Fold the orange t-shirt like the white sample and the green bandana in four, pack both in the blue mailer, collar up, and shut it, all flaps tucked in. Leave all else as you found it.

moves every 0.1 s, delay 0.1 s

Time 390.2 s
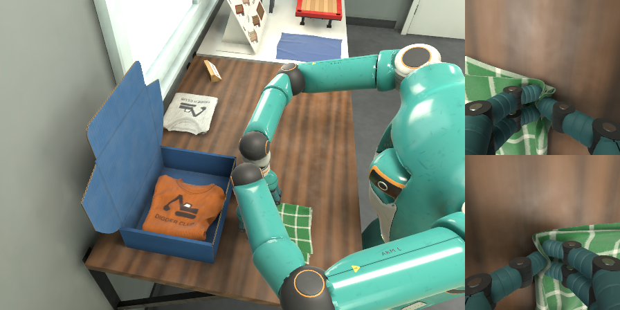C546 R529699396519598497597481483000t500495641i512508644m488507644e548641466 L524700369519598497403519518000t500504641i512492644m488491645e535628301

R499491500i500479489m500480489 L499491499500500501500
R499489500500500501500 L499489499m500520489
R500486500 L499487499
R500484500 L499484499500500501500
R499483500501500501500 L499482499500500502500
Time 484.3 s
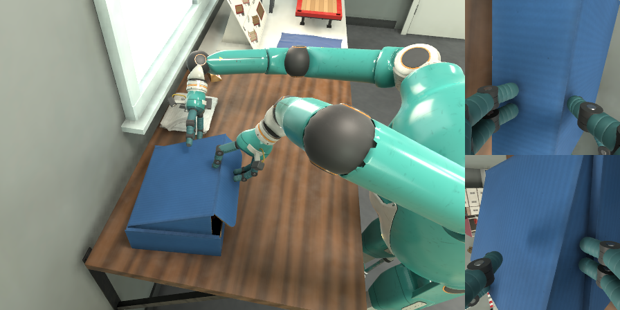C546 R476669429492565424505576564077t500450646i512545647m488545646e554635482 L502664397442582501418442500049t500534646i512468647m488468646e540576334

R500505498i500507500m500508500
Ri500508500 L500500500500500502500
R500504499i500508500m500509500 L500501500500500504500
R500504499i500509500m500509500 L501501500500500506500
Rm500509500 L501501499500500507500
Ri500509500m500509500 L501500499500500508500m500500501
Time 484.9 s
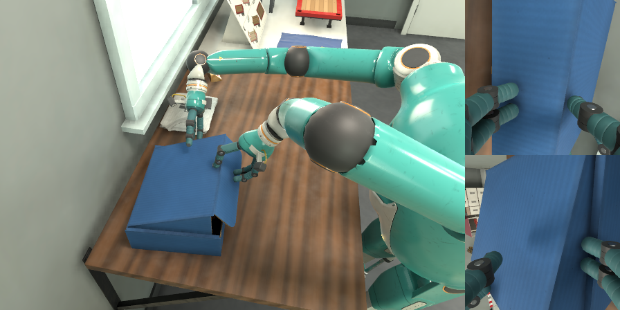C546 R476668428492565424505576564080t500450646i512547647m488547647e554635482 L502664397437578501422437500048t500534646i512468647m488469646e540576336

L500499500500500508500e503497509
L498499501500500506500
Ri500508499m500509499 L497498501500500505500
R500506500 L496496500500499505500m500501500
Ri500508499 L495495500500499504500
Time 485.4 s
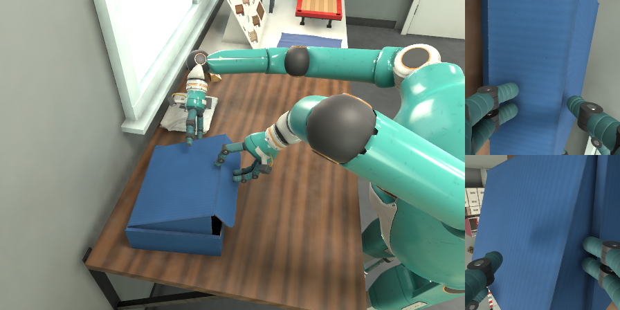C546 R476668428492565424505576564081t500450646i512548647m488548647e554635482 L502663397429571501429429501049t500534646i512468647m488467647e541576339

L495495501500500504500
L494496501500500504500m500503499
L494497501500500503500
L494497500500500502500
L495498500500500502500m500504500
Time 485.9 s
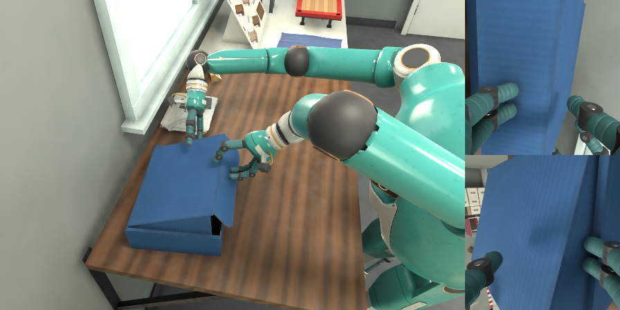C546 R476668428492564424505576564082t500450646i512549646m488549646e554635482 L501660397425566501434425500049t500534646i512468647m488466647e542575340

L496499500
hold
Lm500504500
Rm500508500
Ri500507500
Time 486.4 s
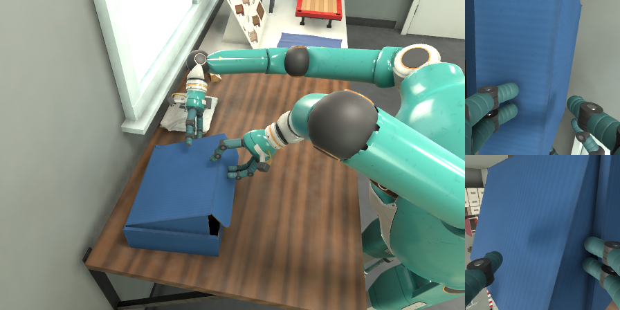C546 R476668428492564424505577564082t500450646i512549646m488549646e554635482 L500659397424565501435424501049t500534646i512468647m488467647e542575339

hold
hold
R501506500i500506500 L497500501500500499500
L497500501500500498500i500499500
R501505500 L497500500500499496500m500502500
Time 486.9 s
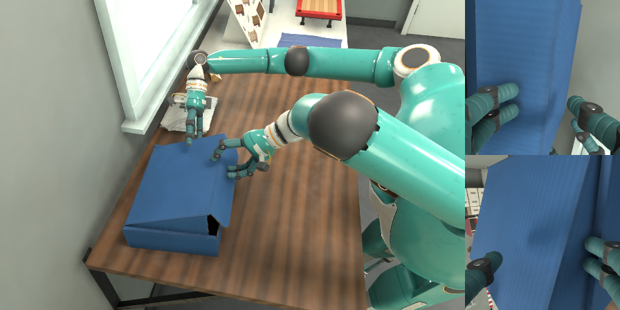C546 R476668428492564424505576564082t500450646i512550647m488549647e554635482 L499659397425566501434425501048t500534646i512468647m488468647e542575339

L497499500500499494500t500501500m500501500
L496498501500500492500i500499500
Ri500505500 L496498501500500491500i500499500m500500499e501495492
L497498501500500490500t500501500
Ri500504500m500507499 L497498501500500490500t500501500i500499500m500499500
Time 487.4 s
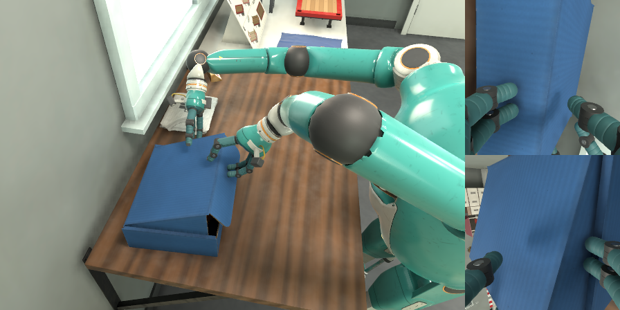C546 R476668428492564424505576564083t500450646i512550647m488550647e554635482 L498658397434575501425434500050t500534646i512467647m488468646e542574336

L497499501500500489500i500499500
Rm500506499 L497498501500500489500t500501500i500498500m500498501
L497498501500500490500
Ri500503500 L497499501500501490500t500501500m500498500
L498499500500501489500t500501500
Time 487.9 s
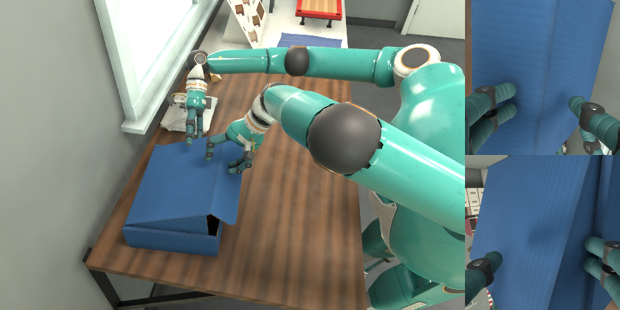C546 R476668428492564424505576564082t500450646i512550647m488550646e554635482 L497657398451587501413451501053t500535645i512465647m488466647e540575332

L498498500500500489500t500502500i500499500m500498500
L498498500499500490500
Rm500506500 L498499501499500490500i500499500
Ri500503500 L499499501500500490500i500499500
L499500501500500489500t500501500i500499500
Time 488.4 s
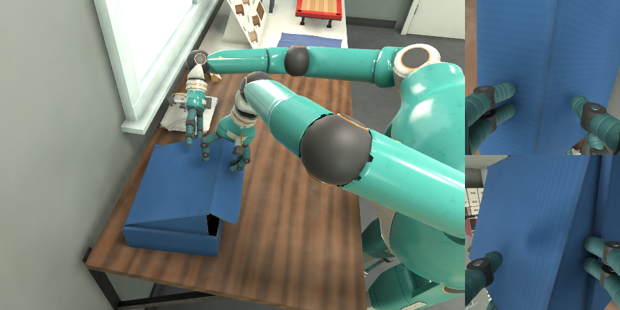C546 R476668428492564424505576564082t500450646i512550647m488549647e554635482 L497657398468595500405468502056t500537645i512465646m488464647e539578331

Rm500506500 L498499500500500489500i500499500
L498499501500500490500t500501500i500498500m500499500
Ri500503500 L499500501500500492500
Rm500505500 L500500502500500495500t500502500m500498500
L501500505
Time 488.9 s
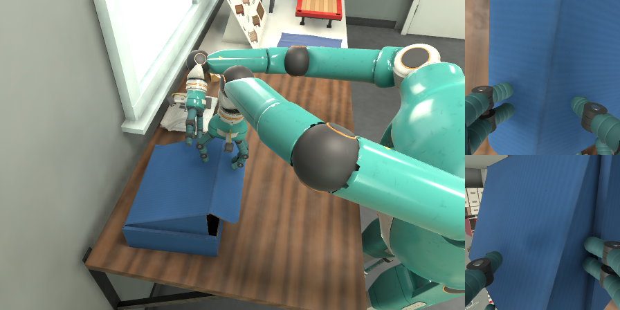C546 R476668428492564424505576564082t500450646i512549647m488549647e554635482 L497656398485599501401485502058t500538645i512463646m488463647e537583332

Ri500503500 L502500508500500502500i500499500m500498500
L503500511500500503500
L504500514500500503500t500501500i500498500m500498500
L505500516500500503500
Rm500506499 L505500516500500503500t500502500i500498500
